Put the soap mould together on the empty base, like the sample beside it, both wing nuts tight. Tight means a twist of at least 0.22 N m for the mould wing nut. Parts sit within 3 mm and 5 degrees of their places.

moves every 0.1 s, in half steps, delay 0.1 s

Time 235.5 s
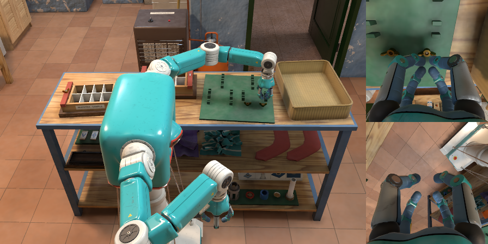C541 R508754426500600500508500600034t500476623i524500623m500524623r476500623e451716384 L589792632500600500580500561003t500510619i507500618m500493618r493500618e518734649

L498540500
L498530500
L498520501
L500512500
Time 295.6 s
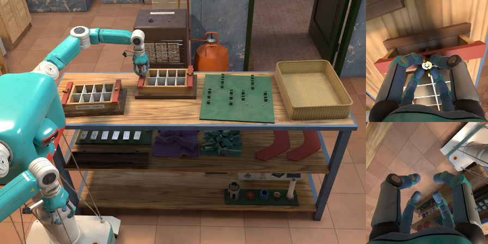C541 R381754436500600500508500600034t500476623i524500623m500524623r476500623e324716394 L429781686500600500459500591018t500516623i516500623m500484623r484500623e356721684

L500498500498612500500
L498498500498610500500
L498498500500610500500
L498498500500612500500
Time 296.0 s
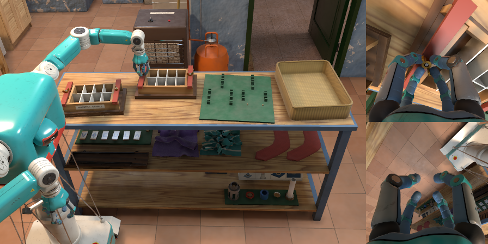C541 R381754436500600500508500600034t500476623i524500623m500524623r476500623e324716394 L429781686500600499539501592018t500516623i516500623m500484623r484500623e356722684

L500498500500612500500
L500498500500612500500
L500498500500610500500
L500498500500612500500i499500499
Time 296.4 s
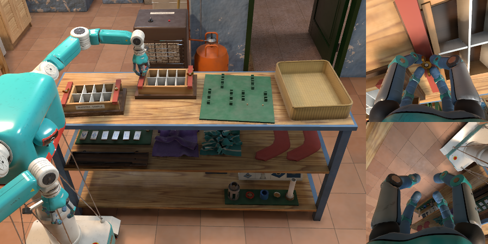C541 R381754436500600500508500600034t500476623i524500623m500524623r476500623e324716394 L429781686500600500597500523018t500516623i516500623m500484623r484500623e356722684

L500498500500612500500i498500499
L500498500498612500500
L500496500498610500500
L500496500500610500500
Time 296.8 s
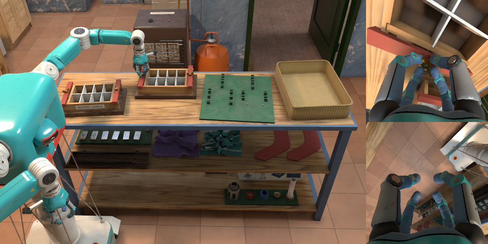C541 R381754436500600500508500600034t500476623i524500623m500524623r476500623e324716394 L428781686500600500588500452018t500516623i516500623m500484623r484500623e356723684

L500498500500612500500
L500498498500612500500i499500500
L500498498500610500500
L498498500500612500500
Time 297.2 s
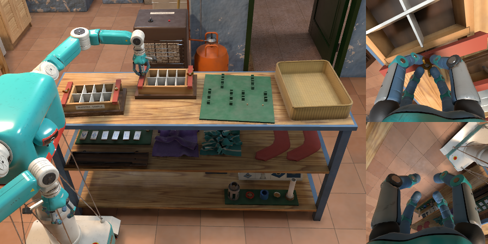C541 R381754436500600500508500600034t500476623i524500623m500524623r476500623e324716394 L429781686500600500514500401018t500516623i515500623m500484623r484500623e356723684

L498496500500612502500
L500496500500610502500
L500498500498610500500i501500500r501500500
L498486500498578500500
